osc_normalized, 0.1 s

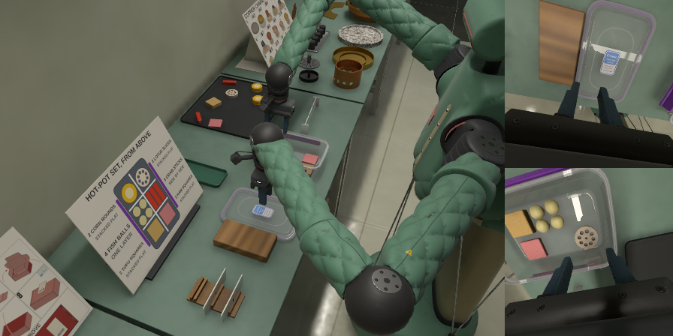R 652 -38 926, 0 0 -100, 99 -13 0, 55. L 602 333 962, 0 -1 -100, -14 -99 1, 31. Base. Camera 408 1195 1863, 19 -72 -67, -97 -26 0

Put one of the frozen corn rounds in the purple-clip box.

[0.057, -0.115, 0.010, 0.000, 0.000, 0.000, -0.19, 0.000, 0.000, 0.000, 0.000, 0.000, 0.000, 0.44, 0.000, 0.000, 0.000]
